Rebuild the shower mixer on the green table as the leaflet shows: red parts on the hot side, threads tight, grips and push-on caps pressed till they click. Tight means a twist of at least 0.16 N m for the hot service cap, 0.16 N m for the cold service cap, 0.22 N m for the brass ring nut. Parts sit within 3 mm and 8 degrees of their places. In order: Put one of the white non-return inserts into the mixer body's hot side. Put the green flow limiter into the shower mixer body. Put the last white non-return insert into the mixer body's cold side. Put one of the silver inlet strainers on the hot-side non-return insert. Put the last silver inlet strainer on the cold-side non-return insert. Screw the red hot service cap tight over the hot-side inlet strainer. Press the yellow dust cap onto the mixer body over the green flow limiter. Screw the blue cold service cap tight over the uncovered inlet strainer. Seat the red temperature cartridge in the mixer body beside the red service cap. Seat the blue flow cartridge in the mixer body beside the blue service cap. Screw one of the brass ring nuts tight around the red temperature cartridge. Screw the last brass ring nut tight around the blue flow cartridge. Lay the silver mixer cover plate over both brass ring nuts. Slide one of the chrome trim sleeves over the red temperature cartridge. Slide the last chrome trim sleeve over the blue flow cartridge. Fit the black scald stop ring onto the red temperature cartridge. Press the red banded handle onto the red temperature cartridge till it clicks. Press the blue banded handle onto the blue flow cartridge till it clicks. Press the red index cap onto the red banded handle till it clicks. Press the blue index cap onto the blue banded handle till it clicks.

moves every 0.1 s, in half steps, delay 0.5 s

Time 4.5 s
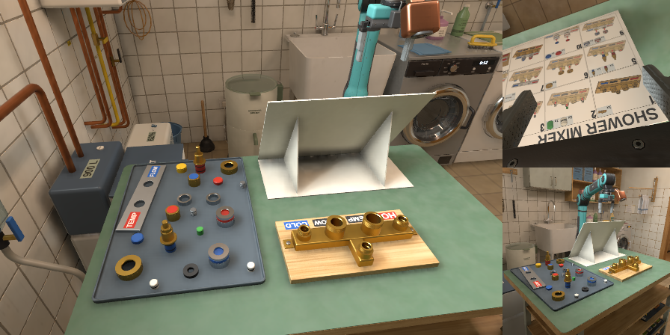C535 R585564463500600500600500506110

B513468503
B517460504
B520453505
B522447506
B524442507
B527437507
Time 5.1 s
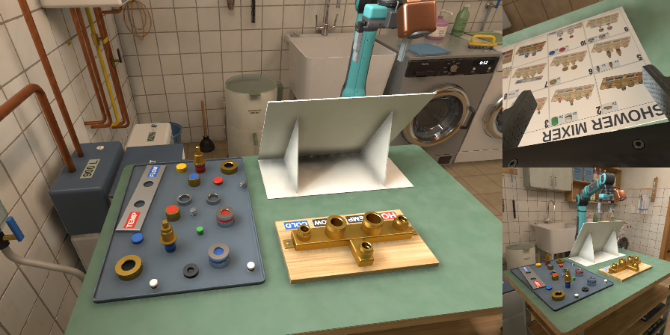C535 R583563462500600500600500506110

B528434507
B529432508
B529431508
B528432508
B527434507
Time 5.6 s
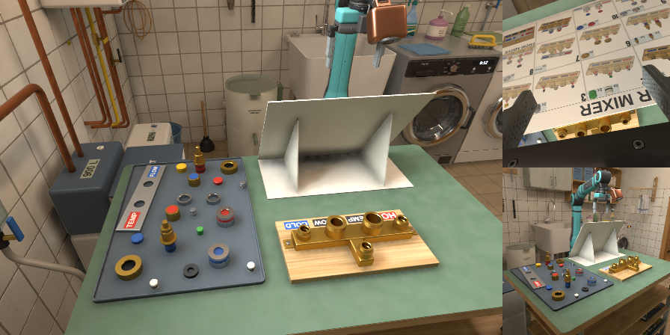C535 R560564449500600500600500508110

B526438507
B525442507
B522447506
B519454505
B516461504
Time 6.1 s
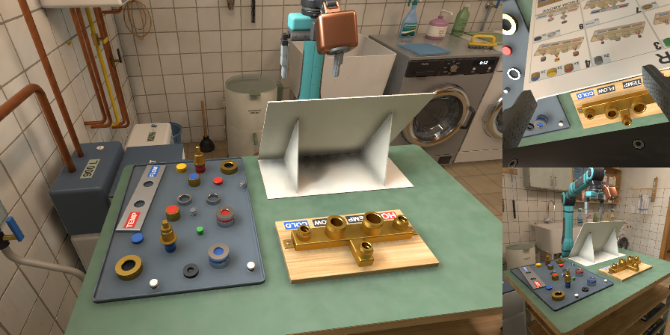C535 R531564430500600500599500511110

B513470504
B510478503
B506487501
hold
hold
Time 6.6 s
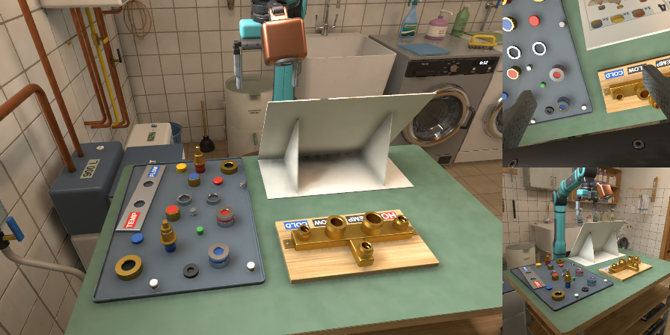C535 R507564415500600500599500513110

hold
hold
R500516488500498500500
R501534474500494500460
R502562452500480500460
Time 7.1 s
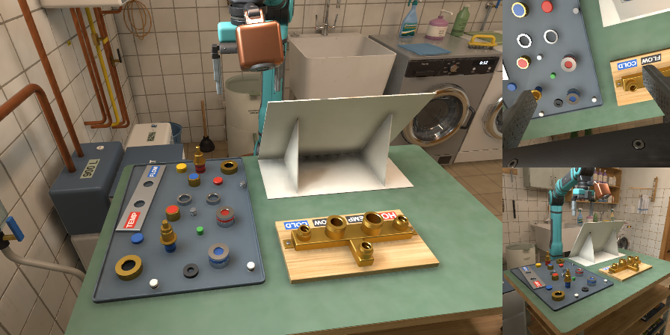C535 R499564409500600500599500514110

R503580438500464500460
R503592429500446500460
R502596425500436500463
R502596425500432500500
R502596425500432500500
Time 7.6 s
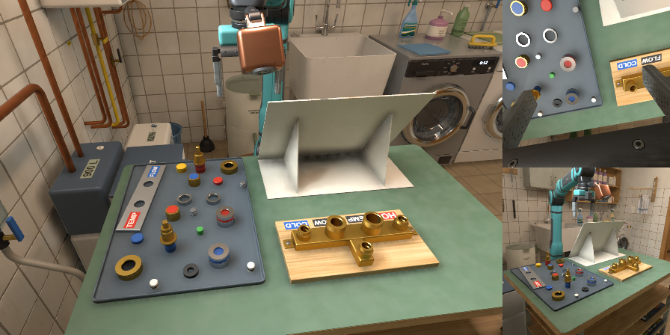C535 R499565409500600500599500514110

R502596425499432498500
R504596424497432499500
R504598424497432499500
R504596424498432501500
R502596425500432500500
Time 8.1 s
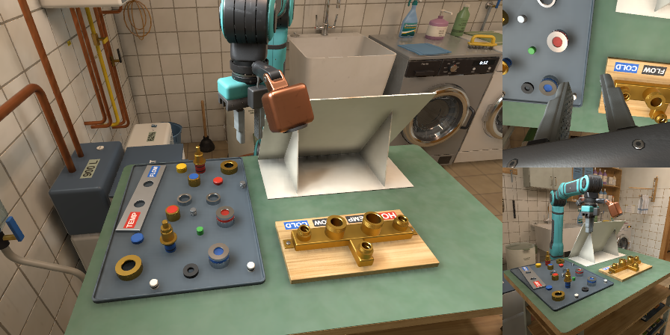C535 R499586392500600501586500551030

R502596425500432500500
R503596426500440500500
R503590429500450500500
R504574442500468500500
R503552457
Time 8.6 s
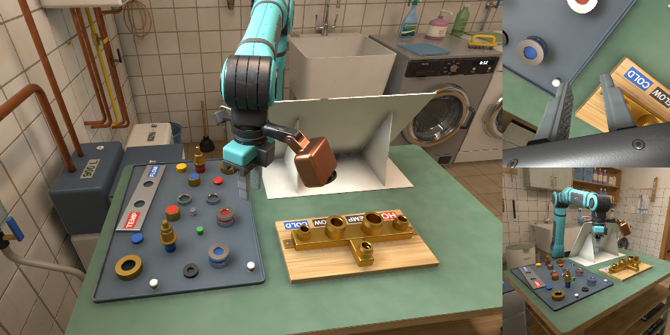C535 R500608375500600500548500587030

R501526478497494499500
hold
R500500500
hold
hold
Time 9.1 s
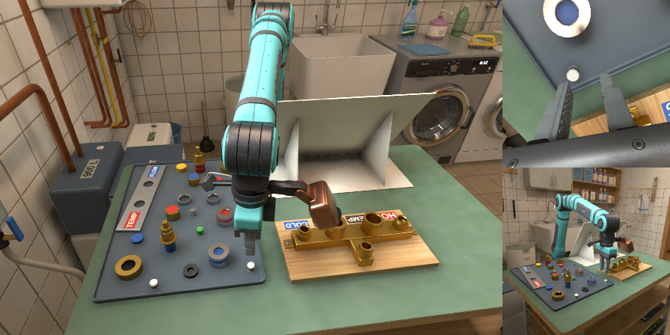C535 R500627360500600501509499600030

hold
hold
R502494503
hold
hold
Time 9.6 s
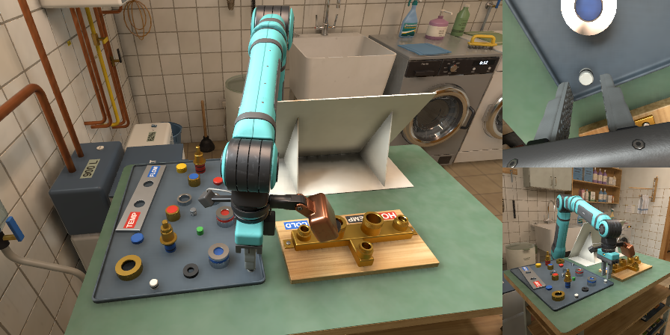C535 R500632355500600500505500600030

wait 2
R501510502
R501524502
R501530502
R501524502
R501514502
hold
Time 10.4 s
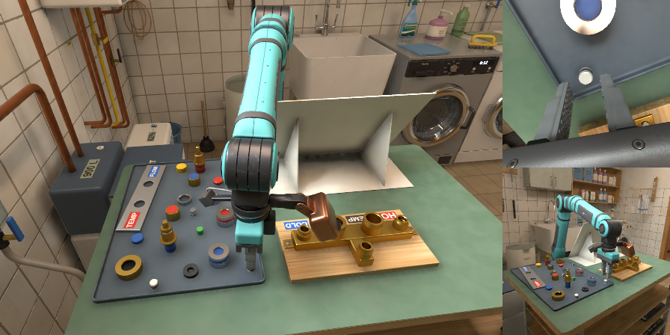C535 R500632355500600500505500600030

R501502502
hold
R501498502500500500482
R501496502
hold
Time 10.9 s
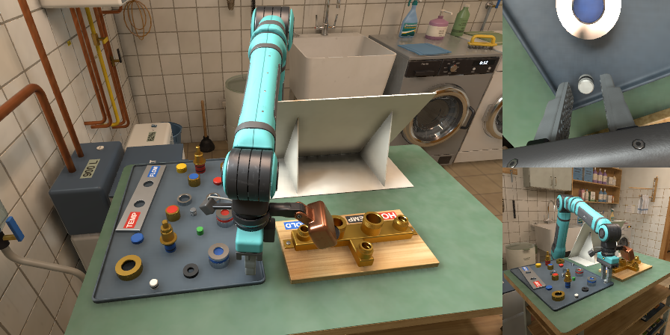C535 R500637355500600500505500600030

hold
hold
R501498502500500500496
hold
hold
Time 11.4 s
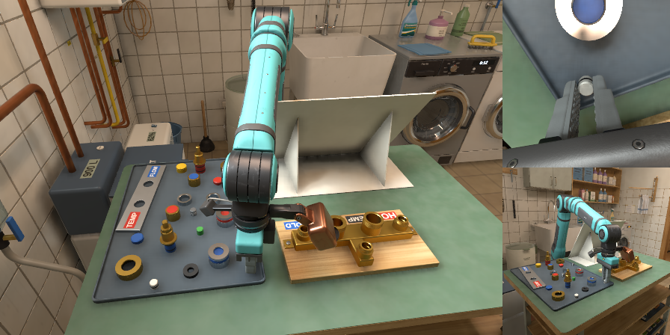C535 R500638355500600500505500600015

R501474502
R502450503
R510420506
R524408509
R553410516
R583422523
R611446532
R625468536500502500500
R632486539
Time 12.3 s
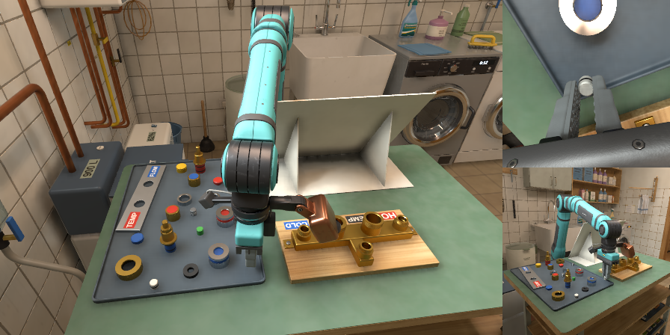C535 R501631356500600500505500600015

R633492538
R634494540
R633494538
R632494539500502500500
R632494539
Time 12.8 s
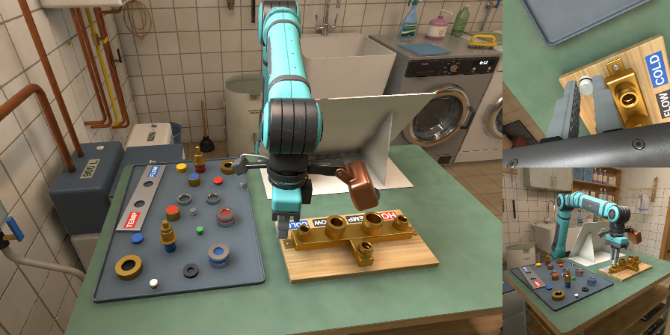C535 R516617360500600500505500600015

R632494539
R632496539501500497500
R631502538
R623512537501502497500
R595524528
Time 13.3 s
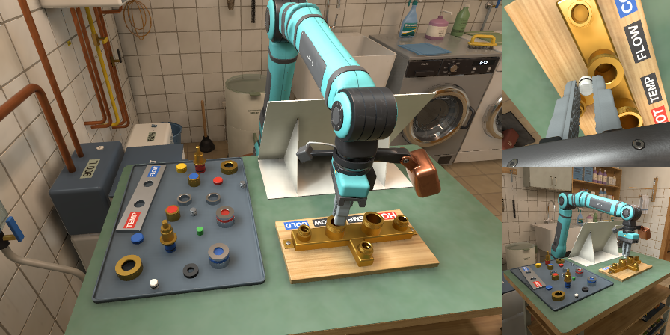C535 R548615368499600500506500600015

R562532519
R528524509
hold
hold
R498498501
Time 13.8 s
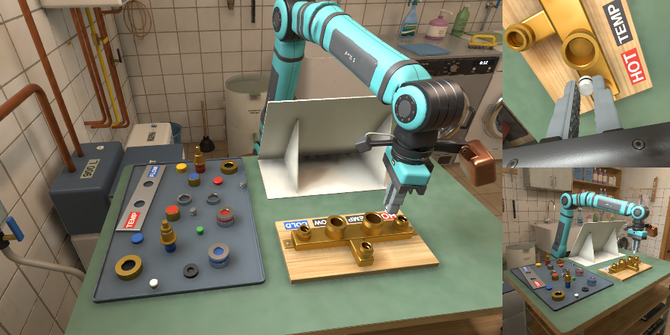C535 R577616377499600500507500600015

hold
hold
hold
R497496502
hold
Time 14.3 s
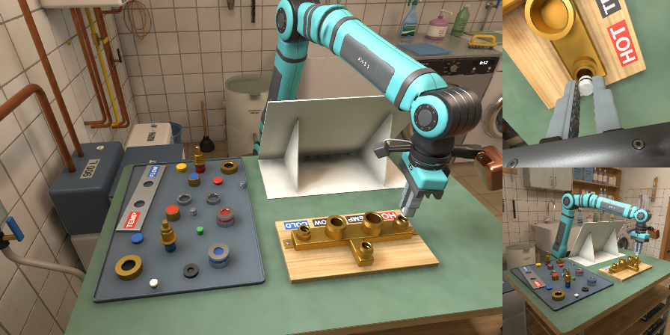C535 R585620379500600500507500600015

R497498502
R497498502
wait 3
R498504501
R498510501
R498518501
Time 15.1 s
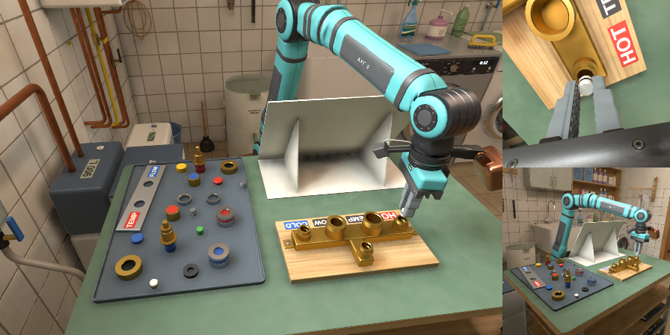C535 R585620379500600500507500600015

R498518501
R498516501
R497512502
hold
hold
R499498503
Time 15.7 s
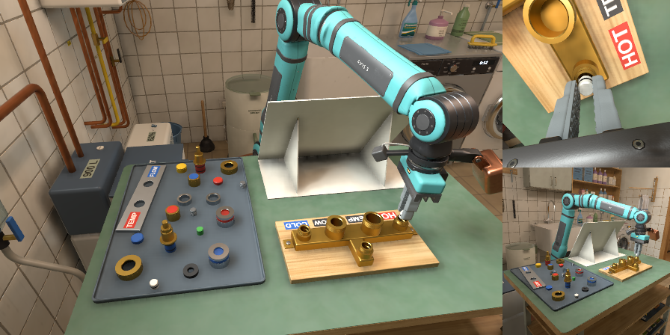C535 R585623379500600501507499600015

hold
hold
R498496501500500500510
hold
hold
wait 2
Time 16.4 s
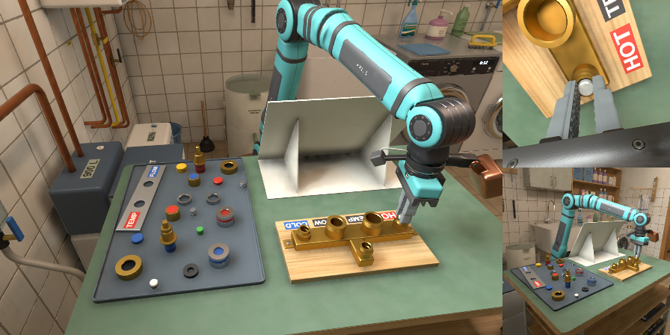C535 R584625379500600500507500600015

hold
R492478502
R480458502497500499505
R445448502
R411458503
R381478502
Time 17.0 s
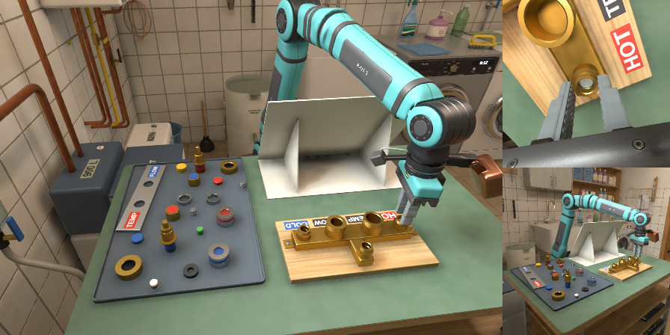C535 R584625379500600501507499600025

R372492503
R369500505
R370504504
R370506504501502502500
R370506504
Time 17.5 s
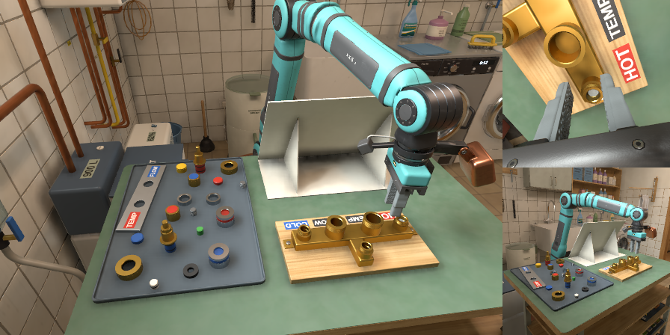C535 R574618379500600499507501600030

R369508502
R369508502
R369506502
R370506504
R370506504
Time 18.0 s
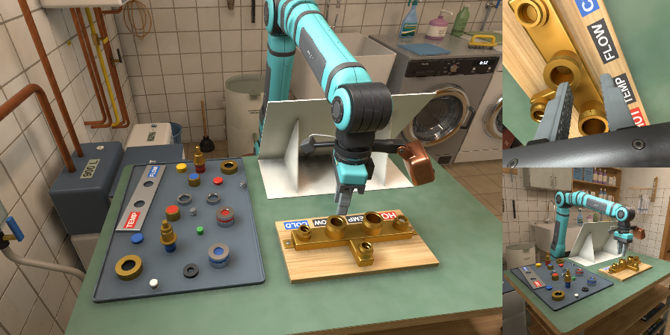C535 R546618379500600500508500600030

R370506504
R370506504501502502500
R370506504
R370508504
R372512503
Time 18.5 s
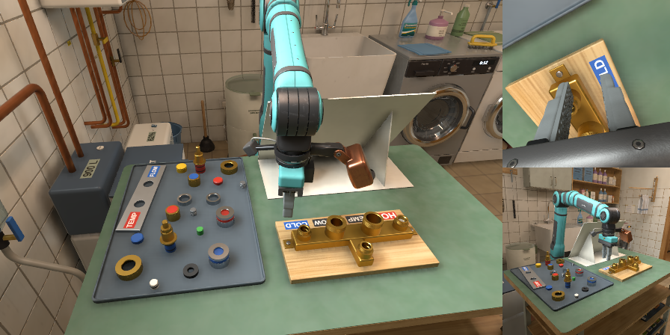C535 R517620380501600500508500600030

R377526504
R388538503
R420548502
R454546501
R485532502
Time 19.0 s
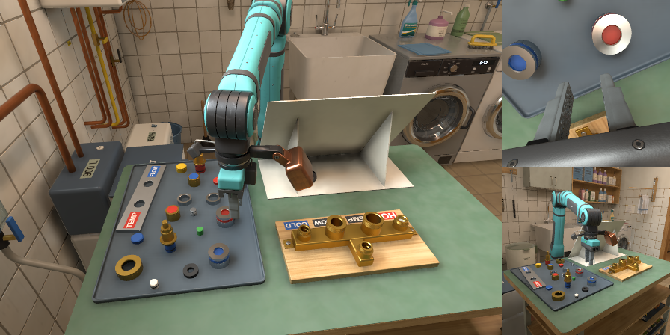C535 R489622380501600500509500600030

hold
R501502502
R501498502
hold
hold
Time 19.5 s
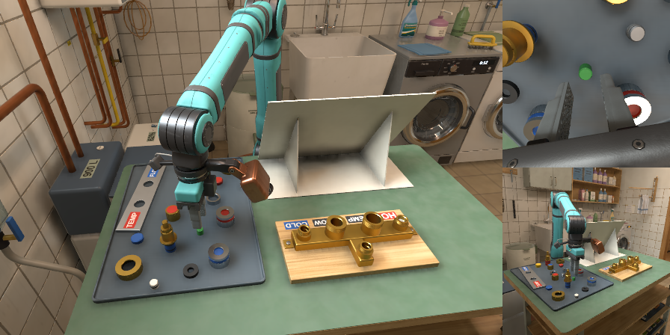C535 R470631380500600500509500600030

hold
R504496502
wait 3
R501510502
R501522502
R501528502
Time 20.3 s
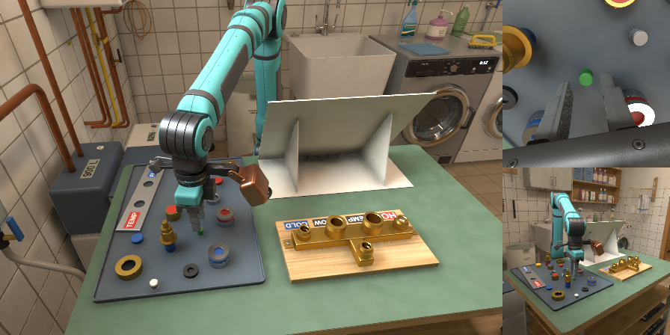C535 R470632380500600500509500600030

R501524502
R502514503
hold
R501500502497502499500
hold
R501498502500500500482
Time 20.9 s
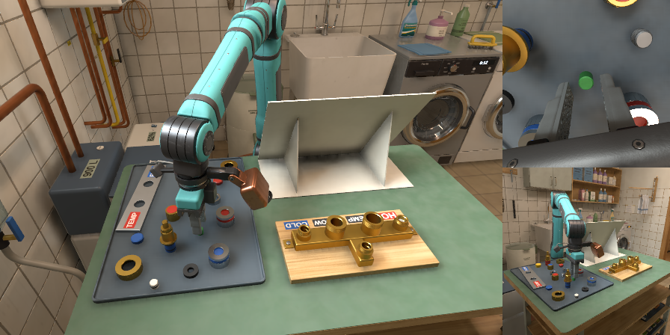C535 R470635380500600500509500600030

R503496501500500500500
hold
hold
hold
R501498502500500500496
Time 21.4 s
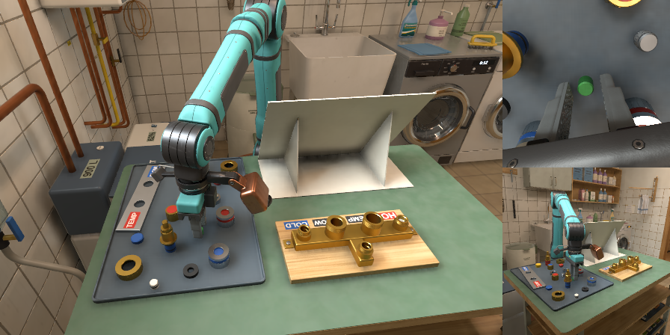C535 R470638380500600500510500600030

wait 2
R504474502
R513452499
R540430493
R571428487
R601440478
R618458476
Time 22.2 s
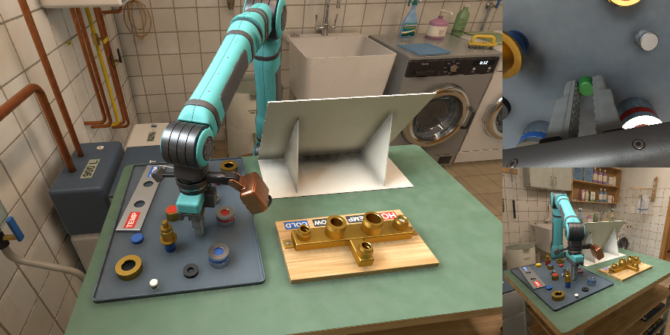C535 R470638380500600500510500600015

R626472473
R627478472
R627482472
R627482472
R627482472500498500500
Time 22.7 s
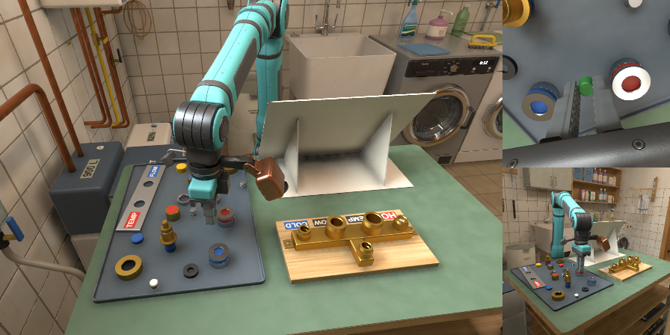C535 R480626378500600500510500600015

R627482472
R627482472
R626482473
R626482473
R626484473
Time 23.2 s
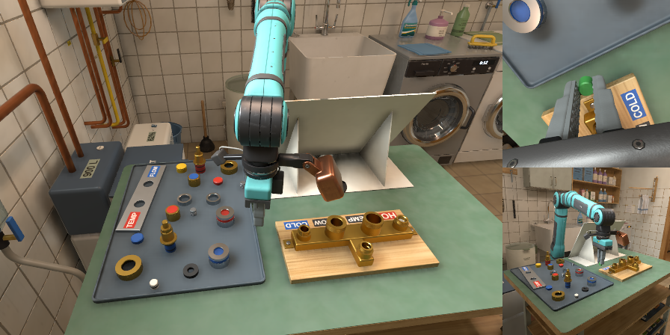C535 R507621372500600500510500599015

R625490472
R618500473
R590516480
R560524488
R528522496
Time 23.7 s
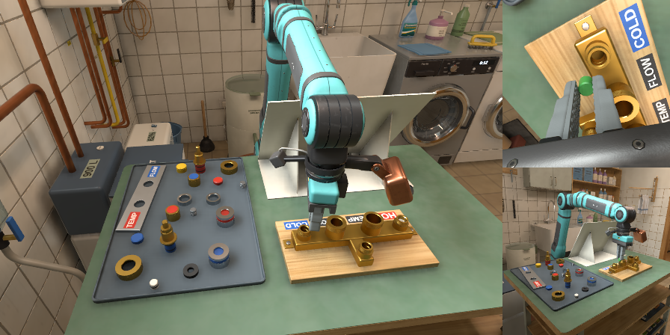C535 R535617365499600500509500600015

hold
hold
hold
hold
hold
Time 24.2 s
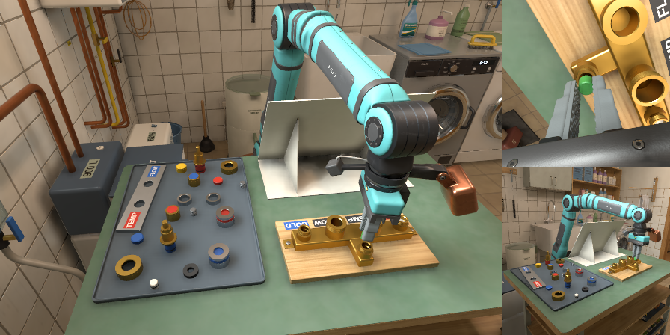C535 R558619360499600500509500600015

R497498502
hold
R497498502
R498498501
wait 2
R498504501
R498510501
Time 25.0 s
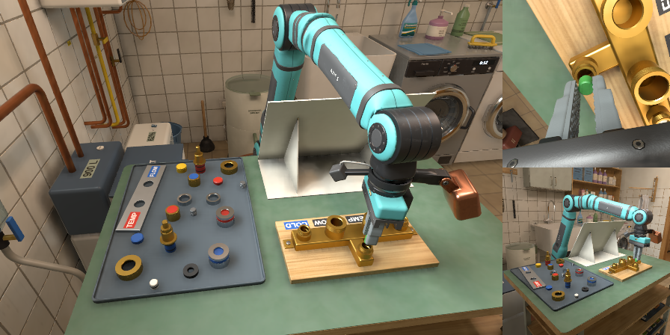C535 R559620359500600500509500600015

R498518501
R499518503
R499516503
R499512503
hold
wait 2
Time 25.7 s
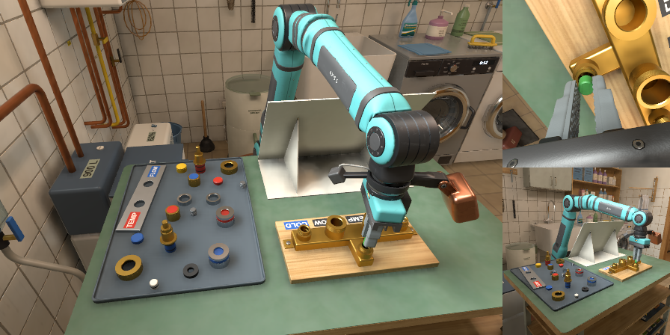C535 R559622359500600500509500600015

hold
R500498500499500498510
hold
hold
hold
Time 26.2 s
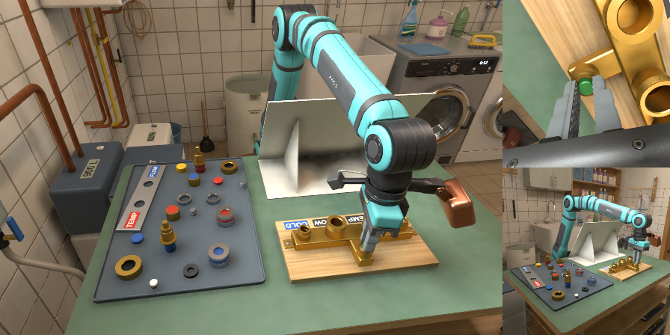C535 R559625359500600500509500600015

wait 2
R488482500
R471468498500502500505
R436468493500510500500
R403482489500520500500
R383498485500532500500
R375506485500544500500
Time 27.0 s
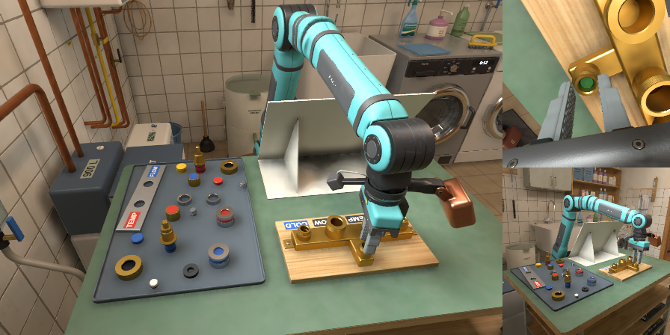C535 R559625359500600500509500600025

R374510486500550500500
R373512484501554502500
R373514484499554503500
R373514484499554503500
R374514486498554501500
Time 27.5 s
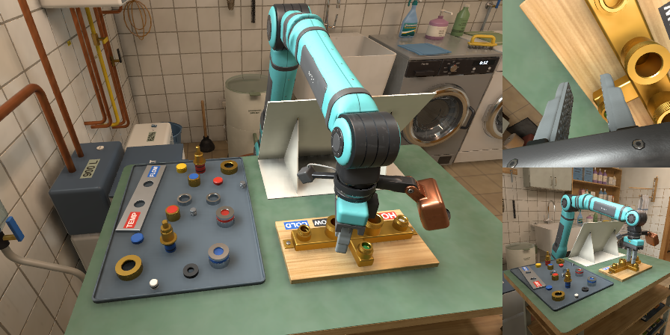C535 R542621357501600500522500597030

R374512486500552500500
R375512485501552502500
R375512485499552503500
R375514485499554503500
R375514485499554503500
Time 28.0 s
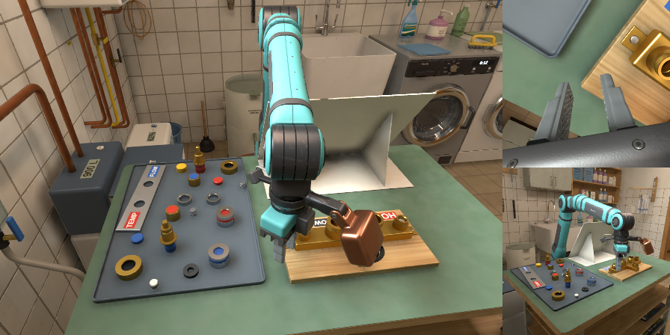C535 R514625353500600500559500580030

R375512485499554503500
R377514484499552503500
R377512484498544501500
R383512485500536500500
R402510487500522500500
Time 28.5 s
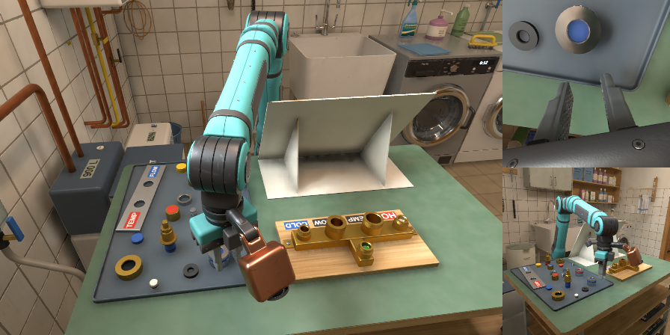C535 R486628349501600500587499550030

R430506492
R463502496499502503500
hold
hold
hold
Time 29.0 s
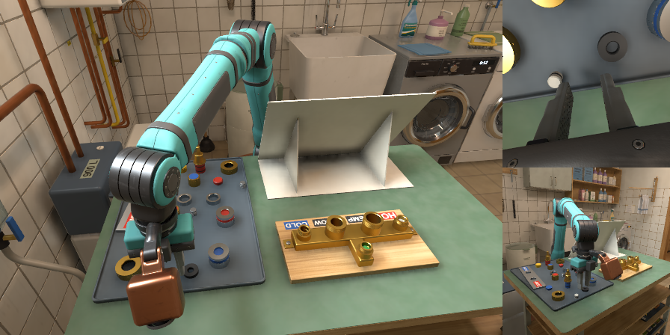C535 R459631345501600500599499517030

hold
hold
R504496502
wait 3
R502510503
R502522503
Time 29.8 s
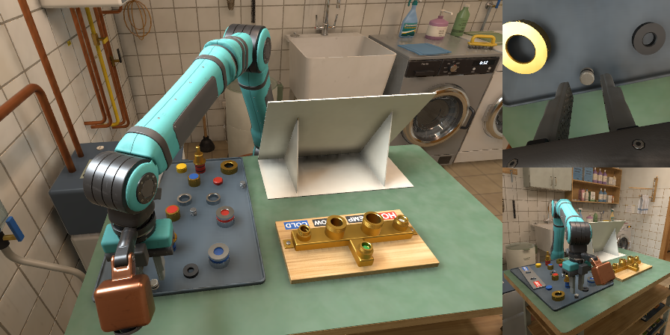C535 R452632344500600500599500515030

R502528503
R501522502
R501512502
R501504502
hold
hold
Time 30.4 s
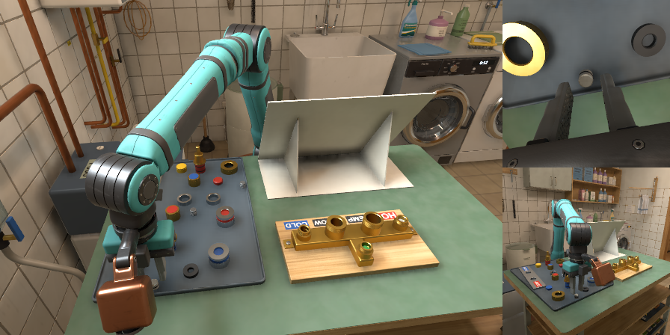C535 R453634344500600500599500515030

R501498502500500500482
hold
hold
hold
hold
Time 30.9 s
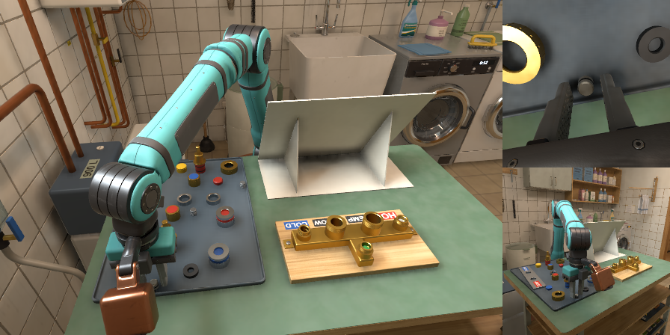C535 R453638344500600500599500515030

R501498502500500500496
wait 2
R506476503
R518456508
R547438517
R577440529
R603452537
R615464542500498500500
